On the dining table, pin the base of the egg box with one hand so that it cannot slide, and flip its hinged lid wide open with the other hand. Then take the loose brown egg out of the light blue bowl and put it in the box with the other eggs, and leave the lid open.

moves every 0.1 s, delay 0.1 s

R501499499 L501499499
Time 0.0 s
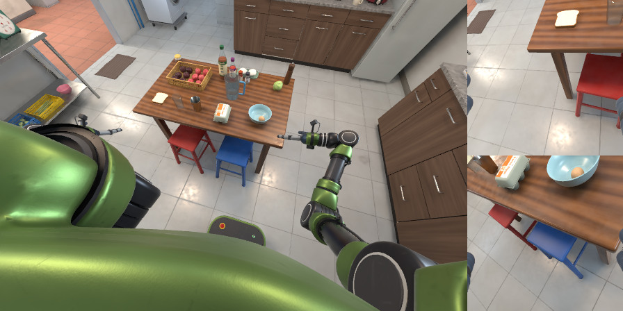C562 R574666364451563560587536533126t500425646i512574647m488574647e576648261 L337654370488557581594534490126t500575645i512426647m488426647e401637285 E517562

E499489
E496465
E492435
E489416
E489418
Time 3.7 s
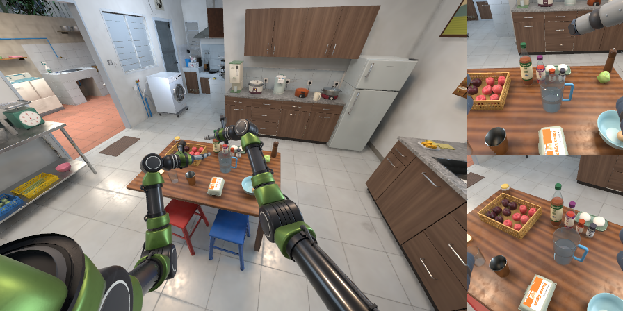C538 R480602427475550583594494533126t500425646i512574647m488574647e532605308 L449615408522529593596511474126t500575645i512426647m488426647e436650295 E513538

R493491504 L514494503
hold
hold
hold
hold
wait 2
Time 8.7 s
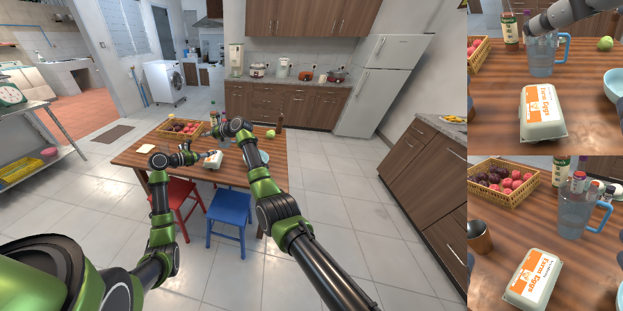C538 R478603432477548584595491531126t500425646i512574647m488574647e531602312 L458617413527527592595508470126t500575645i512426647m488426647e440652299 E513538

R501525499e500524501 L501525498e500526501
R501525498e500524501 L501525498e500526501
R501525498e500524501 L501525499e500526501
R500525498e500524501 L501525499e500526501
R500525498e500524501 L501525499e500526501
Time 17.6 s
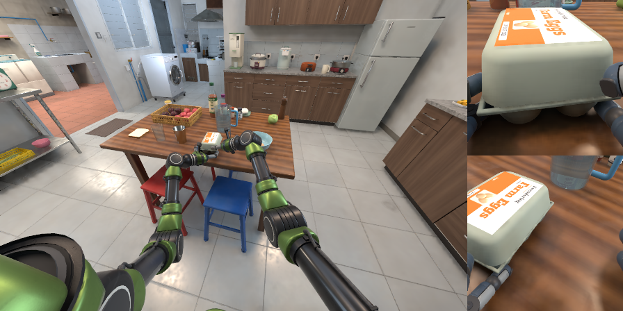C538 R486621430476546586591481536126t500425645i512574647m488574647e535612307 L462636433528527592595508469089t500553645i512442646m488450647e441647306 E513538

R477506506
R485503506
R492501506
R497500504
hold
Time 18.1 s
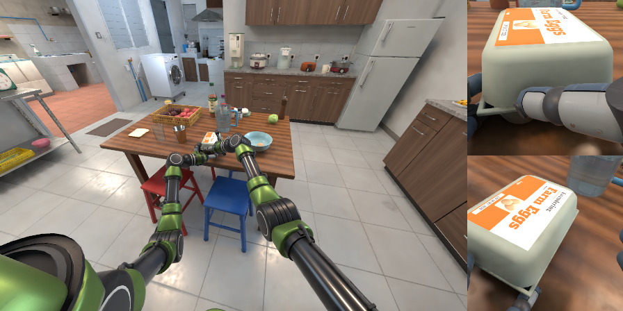C538 R476624433476544587591478536126t500425645i512574647m488574647e530606309 L462636433528527592595508469089t500553645i512442646m488450647e441647305 E513538

hold
L501499499
hold
hold
R501498500
Rt500501501
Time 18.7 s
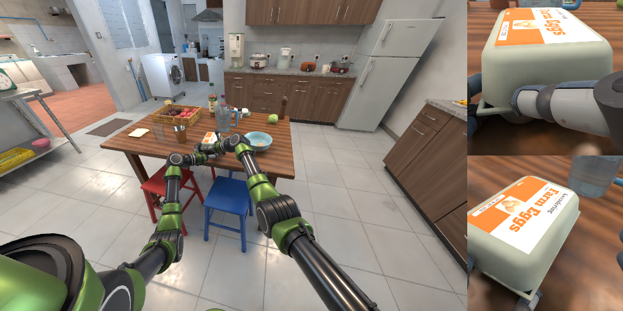C538 R476624434475544586591479537126t500424645i512574647m488574647e530604309 L462636433528527592595508469089t500553645i512442646m488450647e441647306 E513538

R501497500
R502494499t500502501
R503490499
R505485498t500503501
R509479498
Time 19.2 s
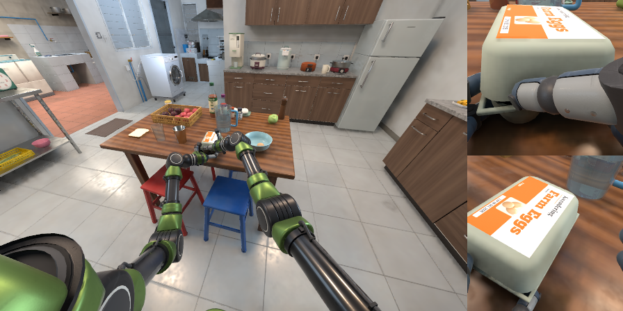C538 R476623434475544586590479537126t500424645i512574647m488574647e530603310 L462636433528527592595508469089t500553645i512442646m488450647e441647306 E513538

R514475497
R520473497
R526474496t500503501
R530478495
R534483495
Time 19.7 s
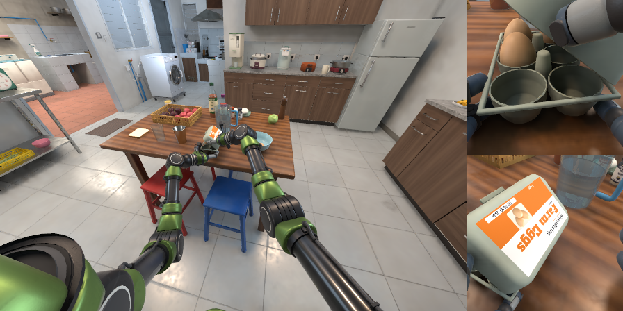C538 R483612433475544586590479537126t500424645i512574647m488574647e533605310 L462636433528527592595508469089t500553645i512442646m488450647e441647306 E513538

R536490495
R537495494
R537502494
R536508494
R534513495
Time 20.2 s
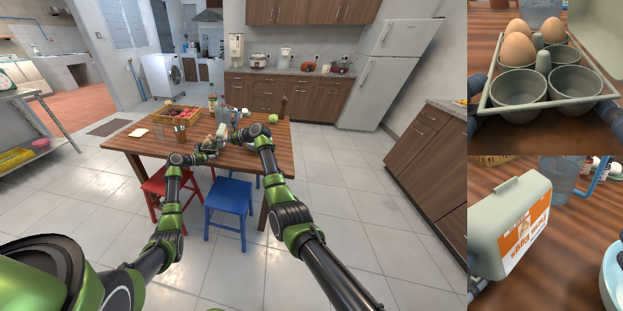C538 R497610431475544586591479537126t500425646i512574647m488574647e540610309 L462636433528527592595508469089t500553645i512442646m488450647e441647306 E513538

R529517496
R523517497
R516515497
R511511498
Rt500501500
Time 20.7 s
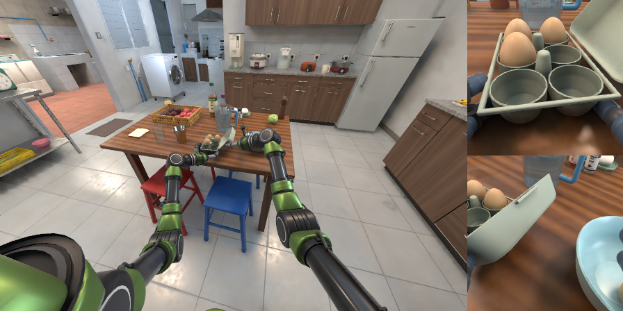C538 R507616430475544586591479537126t500426646i512574647m488574647e546616307 L462636433528527592595508469089t500553645i512443646m488450647e441647306 E513538

hold
hold
hold
R500497495 Lt500495501i500507501m500503500
R500495491t500501501 L500498499t500501500i500500501m500500501
R500489486 Lt500501500i500498500m500498500
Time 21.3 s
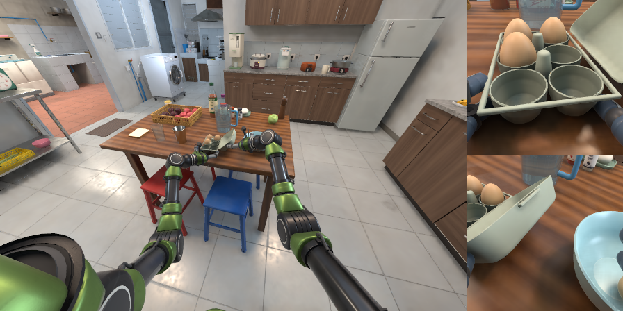C538 R508617429476544586591479536126t500426645i512574647m488574647e547617306 L462636433528527592595508469090t500553645i512442646m488450647e441647306 E513538

R502484482500501500500t500499500 L499498498t500502500i500497500m500497500
R511480479500502500500 L499498494t500503500i500497500m500496500
R522479477500504500500 L498497488t500508500i500494500m500492500
R538484474500505500500 L498497480i500496500m500492500
R550488472500507500500 L497496474i500501500m500494499
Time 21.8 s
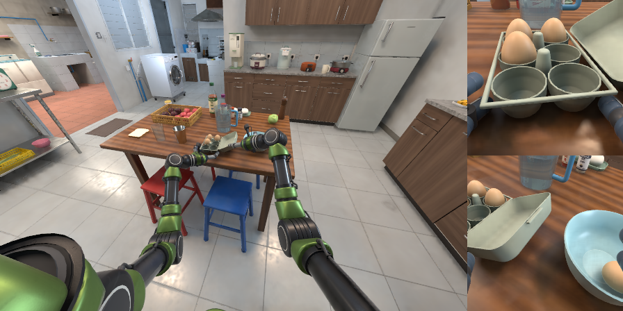C538 R511611423478544587591478534126t500425646i512574647m488574647e548622303 L462635431528527592595508469100t500558645i512437647m488445647e441648304 E513538

R559493471500508500500 L498492471t500501500
R561495471500509501500 L500485473499500500500t500495500i500504500m500502499
R562496471500509500500 L507477480496499500500t500487500i500511500m500511500
R559496472500508500500 L516469488492498499500t500487500i500512500m500512500
R551497476500507500500 L530463497487496498500t500487500i500512500m500512500
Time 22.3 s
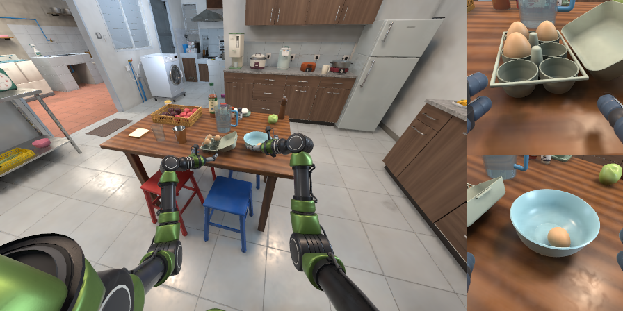C538 R535608411487544589595479524126t500425646i512574647m488574647e557632297 L461631421527529592595507469098t500557645i512441647m488443647e441652298 E513538

R540498481500506500500 L540460504482494498500t500487500i500512500m500512500
R525498488 L548459508480493498500t500488500i500512500m500512500
L552460510479492498500t500495500i500512500m500511500
L554463510479491498500t500495500i500505500m500505500
R501499498 L556465511478490498500i500505500m500504500
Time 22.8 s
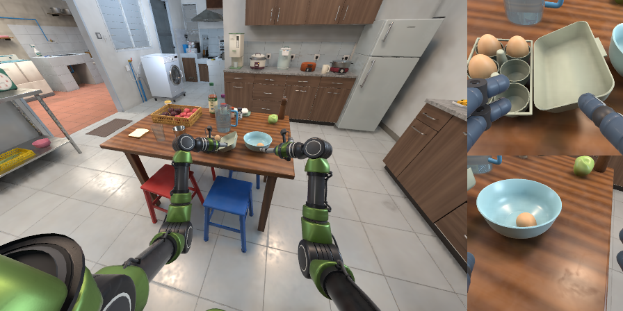C538 R550607404494544590596479517126t500425646i512574647m488574647e563636292 L479615423520552583597497478059t500539645i512461647m488463647e448642312 E513538

L558469511479489498500i500502500m500502500
L560473512479489498500t500494499i500505499m500505499
L561480512480488498500t500498500i500501500m500501500
L562486512481487499500t500501500i500501500
L563493512482487499500
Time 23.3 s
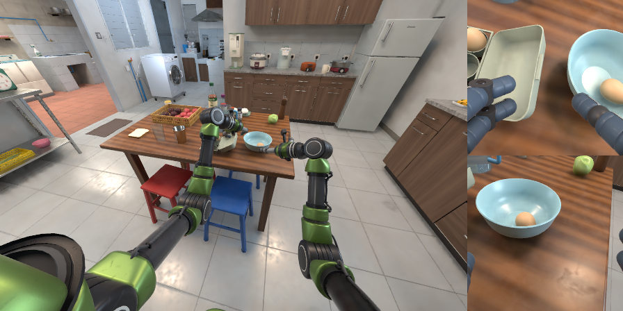C538 R550607404494544590596479517126t500425646i512574647m488574647e563636292 L501605428511573567599490494050t500533645i512466646m488467646e464622328 E513538

L564498512483486499500
L563503512485486499500
L560507512487486499500
L552509510489488499500
L540508508492491499500
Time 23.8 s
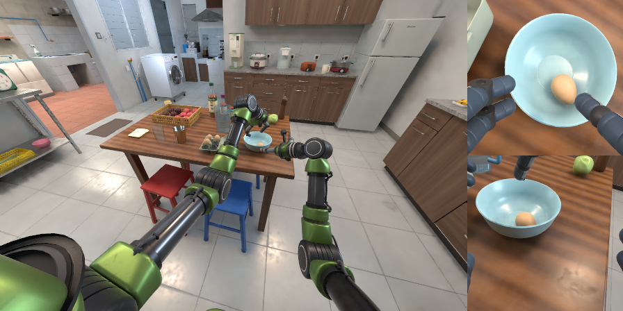C538 R550607404494544590596479517126t500425646i512574647m488574647e563636292 L530605434499589546598491519053t500536645i512465646m488466647e481599334 E513538

L524505504496494499500
L511503502
L503502500500499499500
L500500500
hold
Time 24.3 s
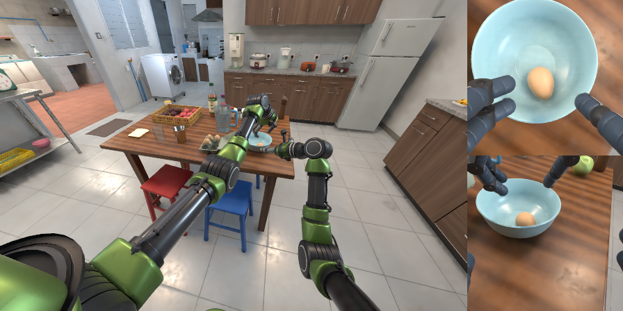C538 R550607404494544590596479517126t500425646i512574647m488574647e563636292 L538607436497592540596491527053t500536645i512465646m488466647e488586334 E513538

hold
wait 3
R498499500 L498499498
hold
hold
hold
